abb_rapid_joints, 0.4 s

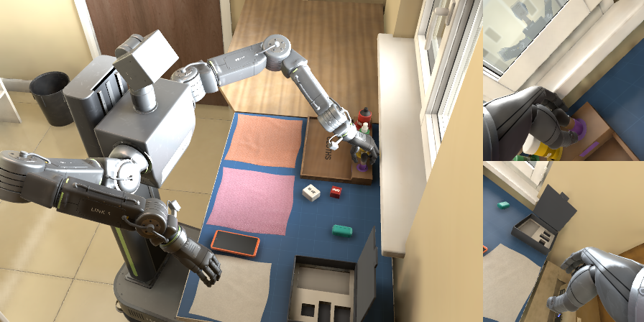R joints 21 137 -21 136 105 -32 35, 381 -346 228, 0 0 -100, 100 0 0, 53, tips 13 8 105, 18 73 106, 3 74 105, -10 72 102, -23 74 92. L joints 102 49 -119 89 53 -48 72, 648 293 71, 12 5 -99, -97 -18 -13, 36, tips 12 -14 105, 19 -63 105, 3 -62 106, -10 -58 102, -24 -61 93. Torso joints 618. Base. Camera 745 -858 1247, -29 62 -72, 92 38 -5
T_ROB_R: MoveAbsJ [20.8,137.2,-21.2,135.7,105.4,-31.7,34.7], vmax, fine, tool0;
T_ROB_R: g_MoveTo 53.0;
T_ROB_R: Set_thumb [12.7,8.1,104.6];
T_ROB_R: Set_index [17.6,73.4,105.6];
T_ROB_R: Set_middle [3.4,74.0,105.3];
T_ROB_R: Set_ring [-10.4,72.5,102.2];
T_ROB_R: Set_little [-23.5,74.5,91.9];
T_ROB_L: MoveAbsJ [101.9,48.6,-119.1,89.2,52.6,-47.6,72.5], vmax, fine, tool0;
T_ROB_L: g_MoveTo 35.8;
T_ROB_L: Set_thumb [12.2,-14.3,104.7];
T_ROB_L: Set_index [18.5,-63.1,105.2];
T_ROB_L: Set_middle [2.9,-62.5,105.6];
T_ROB_L: Set_ring [-10.2,-58.3,102.4];
T_ROB_L: Set_little [-23.6,-61.2,92.5];
Set_torso [617.9];
Set_base [0.0,0.0,0.0];

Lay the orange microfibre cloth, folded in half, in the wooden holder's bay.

T_ROB_R: MoveAbsJ [25.2,129.2,-20.5,135.6,99.6,-40.3,37.9], vmax, fine, tool0;
T_ROB_R: g_MoveTo 51.7;
T_ROB_R: Set_thumb [12.7,7.1,104.5];
T_ROB_R: Set_index [17.6,72.4,105.6];
T_ROB_R: Set_middle [3.4,72.0,105.3];
T_ROB_R: Set_ring [-10.5,71.6,102.3];
T_ROB_R: Set_little [-22.7,74.4,91.6];
T_ROB_L: MoveAbsJ [103.0,49.0,-118.6,89.6,54.0,-48.4,71.0], vmax, fine, tool0;
T_ROB_L: g_MoveTo 52.7;
T_ROB_L: Set_thumb [12.2,-6.4,104.7];
T_ROB_L: Set_index [17.7,-71.9,105.1];
T_ROB_L: Set_middle [2.9,-72.3,105.5];
T_ROB_L: Set_ring [-10.2,-72.3,102.4];
T_ROB_L: Set_little [-23.3,-73.4,91.3];
Set_base [0.1,0.1,0.0];
